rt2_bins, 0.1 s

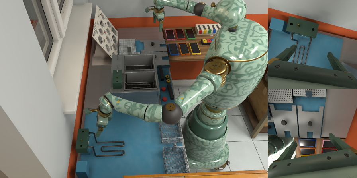R 587 -340 192, 0 0 -100, 70 -71 0, 110. L 507 609 176, 31 16 -94, 49 -87 1, 108. Base. Camera 20 1121 1226, 31 -58 -75, -89 -46 -1

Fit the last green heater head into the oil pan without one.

0 128 128 128 128 128 128 0 127 139 125 128 129 128 5 128 128 128
